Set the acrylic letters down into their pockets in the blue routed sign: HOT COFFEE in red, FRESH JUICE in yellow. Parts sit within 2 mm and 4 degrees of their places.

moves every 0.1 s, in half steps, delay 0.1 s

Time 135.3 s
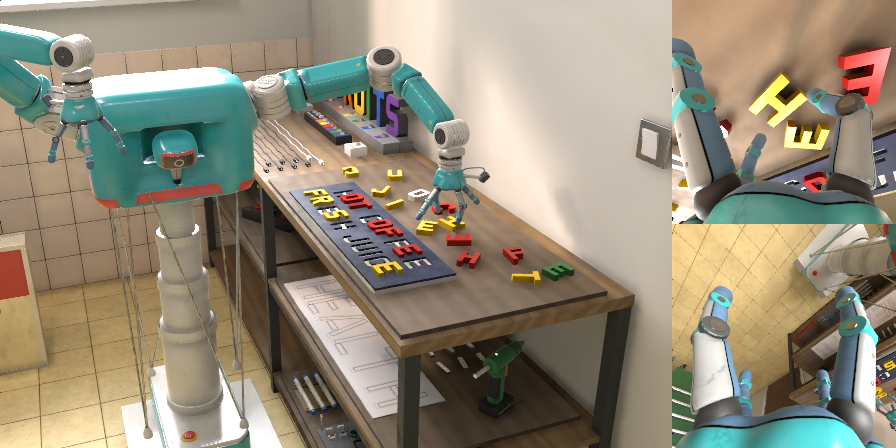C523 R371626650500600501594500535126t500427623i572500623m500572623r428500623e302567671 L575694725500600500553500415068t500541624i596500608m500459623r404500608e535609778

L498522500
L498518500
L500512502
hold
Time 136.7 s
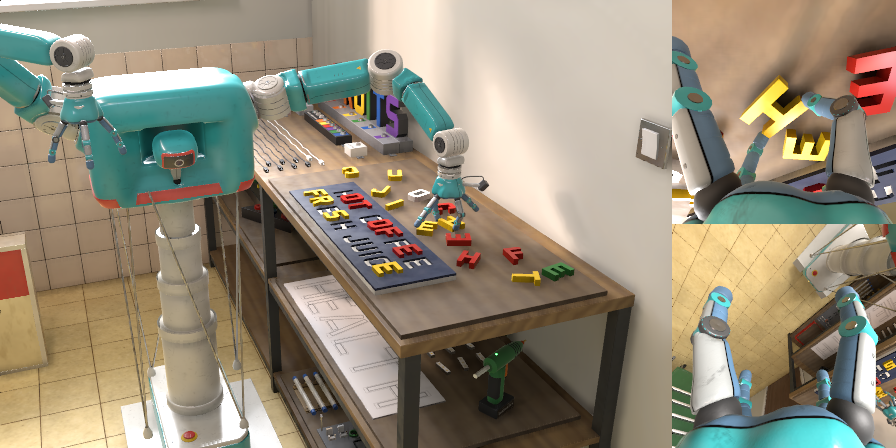C523 R371626650500600501594500535126t500427623i572500623m500572623r428500623e302567671 L575699725500600500554500416056t500534624i598500606m500465623r402500606e536611776

Lt500492497m500514496
Lt500490497m500515496
hold
hold
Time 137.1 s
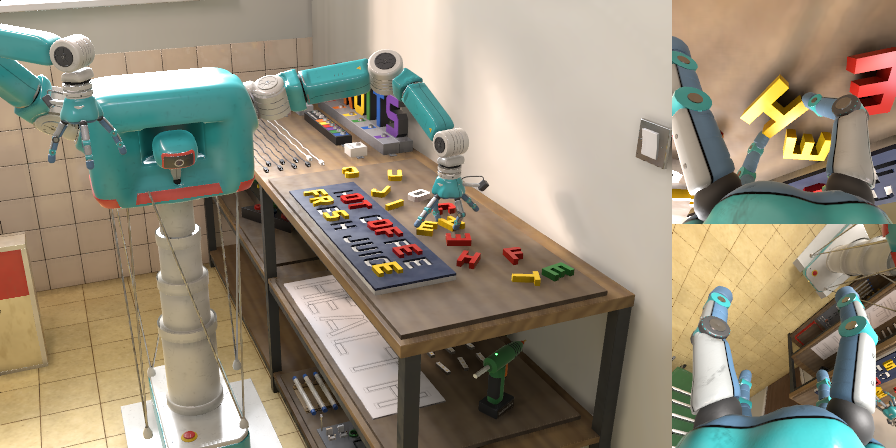C523 R371626650500600501594500535126t500427623i572500623m500572623r428500623e302567671 L575699725500600500554500416055t500535623i598500606m500466623r402500606e536611776

L500490500
L500482500
L498470501
L491460502500506500500
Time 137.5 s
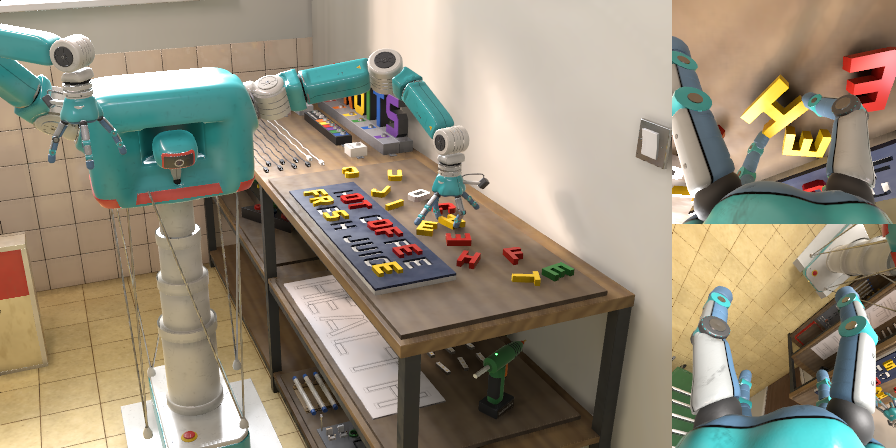C523 R371626650500600501594500535126t500427623i572500623m500572623r428500623e302567671 L575697724500600500554500416055t500534623i598500606m500466623r402500606e536611776

L468458502500524500500
L440464501500542500500
L409478501500564498500
L386490502500582498500
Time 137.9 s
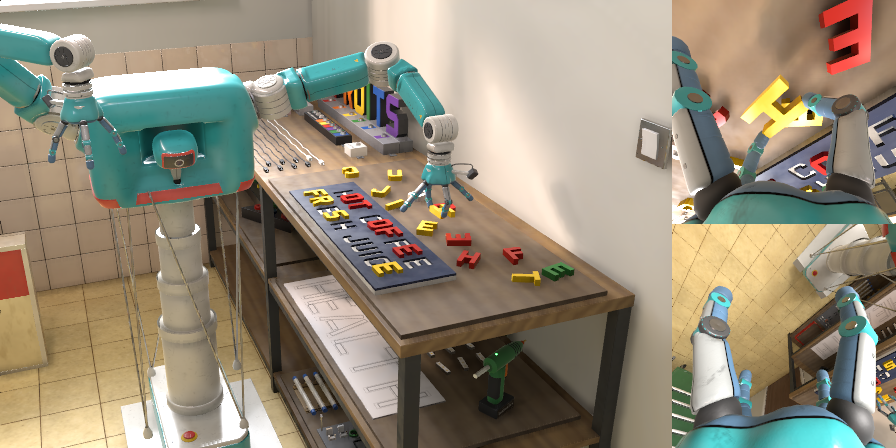C523 R371626650500600501594500535126t500427623i572500623m500572623r428500623e302566671 L565689724500600500533500406055t500534623i598500606m500466623r402500606e534607782

L378496502500590500500
L376498501500592502500
L374498501500592500500
L374498501500590500500
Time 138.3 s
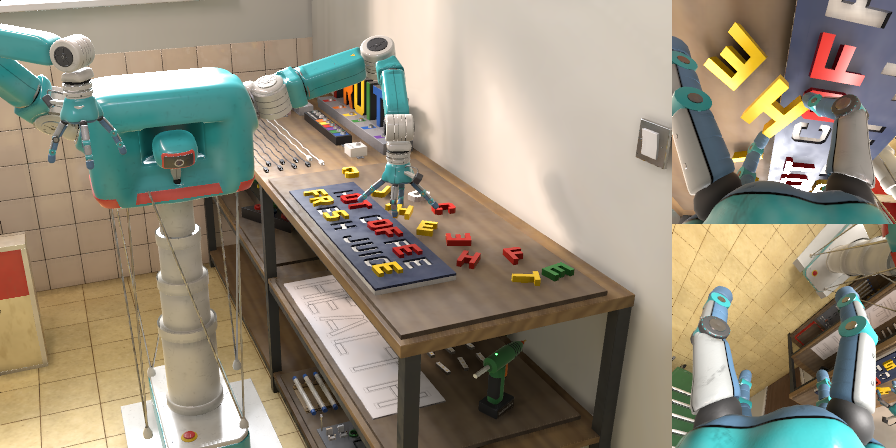C523 R371626650500600501594500535126t500427623i572500623m500572623r428500623e302566671 L539689724500600500466500406055t500534623i598500606m500466623r402500606e532604789

L378498500502588500500
L386500500502584500500
L407508501500568502500
L429514502500550502500
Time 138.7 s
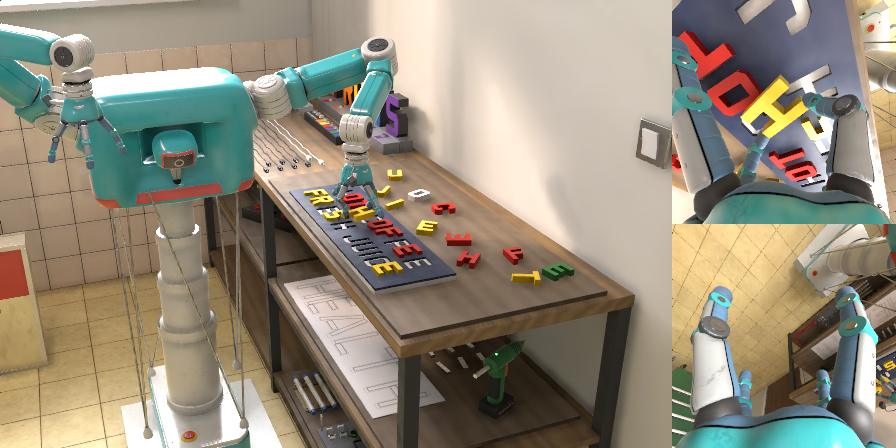C523 R371626650500600501594500535126t500427623i572500623m500572623r428500623e302566671 L514689723500600500416501445055t500534623i598500606m500466623r402500606e532604787

L458512502500530502500
L481508501500514500500e503500482
L494502500500504500500
hold
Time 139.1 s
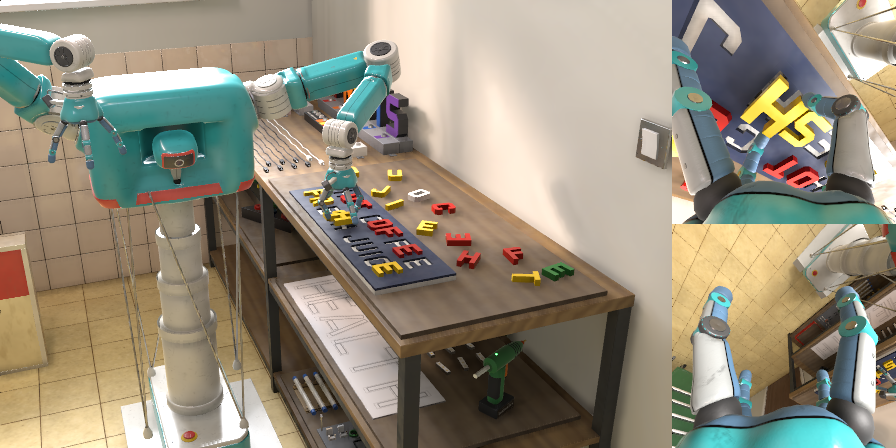C523 R371626650500600501594500535126t500427623i572500623m500572623r428500623e302567671 L506692723500600500407500463055t500534623i598500606m500466623r402500606e534606782

L500498502
hold
hold
L500502500498500500500
L501504502497500497500
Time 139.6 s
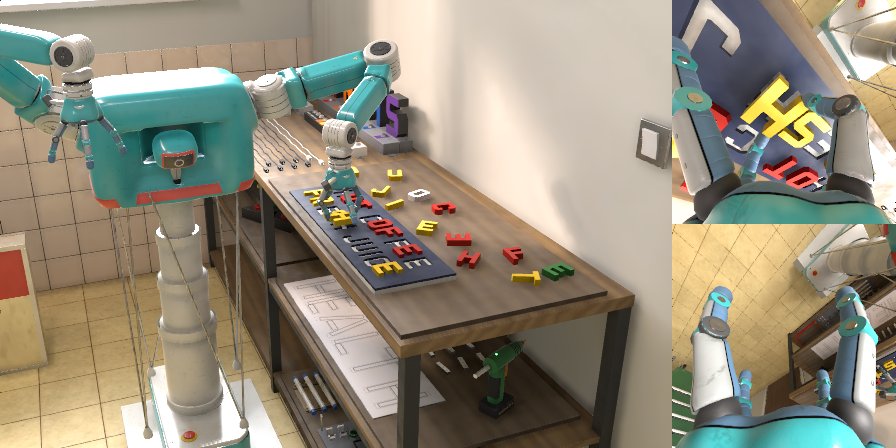C523 R371626650500600501594500535126t500427623i572500623m500572623r428500623e302566671 L505692723500600500407500463055t500534623i598500606m500466623r402500606e534605782

L501506502497500497500
L500506502496500499500
L500506502498500500500
L500506502
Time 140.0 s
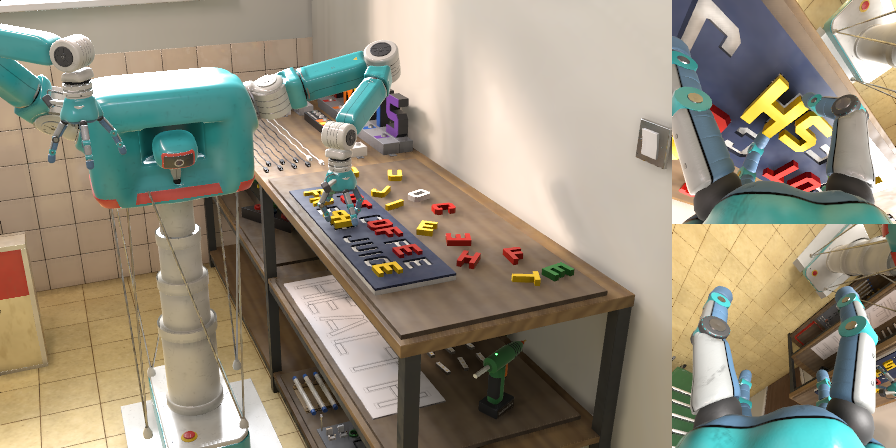C523 R371626650500600501594500535126t500427623i572500623m500572623r428500623e302567671 L506694723501600497407500463055t500534623i598500606m500466623r402500606e534606782

L500506500
L500506500
L500504502
L500502502
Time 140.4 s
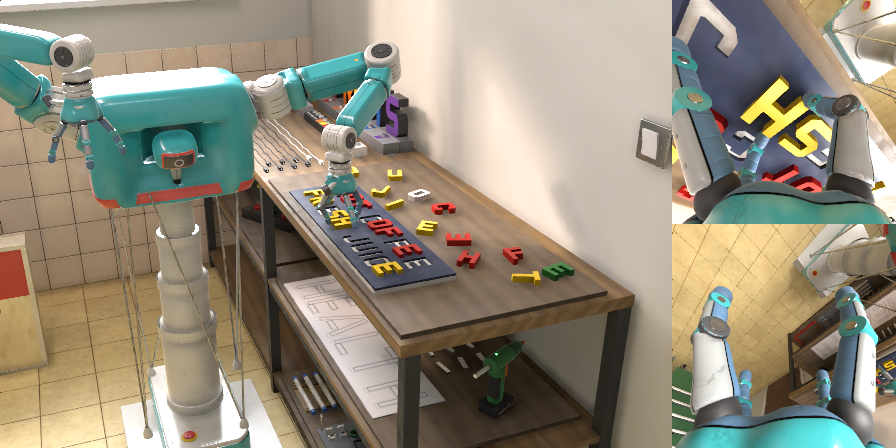C523 R371626650500600501594500535126t500427623i572500623m500572623r428500623e302566671 L506696723501600497407500463055t500534623i598500606m500466623r402500606e534607781

hold
L500500500t500498501m500501500
Lt500497501m500502500
Lt500495501m500503500
